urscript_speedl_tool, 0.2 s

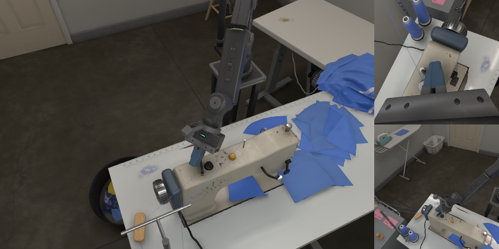R 8 714 444, -37 73 -57, -84 0 55, 0. Camera 973, -2 77 63, 100 2 0

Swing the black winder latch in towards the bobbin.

speedl(in_tool([-0.007, -0.009, -0.008, 0.00, 0.00, 0.00]), a=5)
rq_move(255)
